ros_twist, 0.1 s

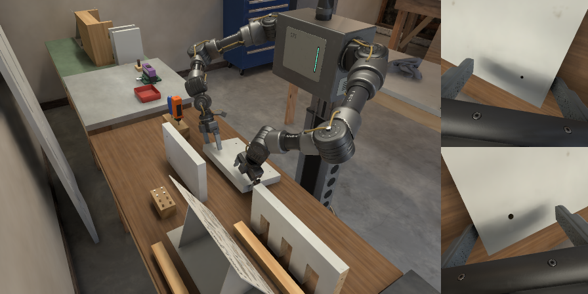R 465 -157 71, 0 43 -90, 1 90 43, 110. L 467 93 72, 0 -43 -90, 0 90 -43, 110. Base. Camera 1054 887 937, -42 -69 -59, -85 52 -1

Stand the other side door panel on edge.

right_twist: {linear: {x: 0.019, y: 0.000, z: 0.127}, angular: {x: 0.00, y: 0.00, z: 0.00}}
right_gripper: {position: 0.110}
left_twist: {linear: {x: 0.027, y: 0.006, z: 0.121}, angular: {x: 0.00, y: 0.00, z: 0.00}}
left_gripper: {position: 0.110}
cmd_vel: {linear: {x: 0.000, y: 0.000}, angular: {z: 0.00}}
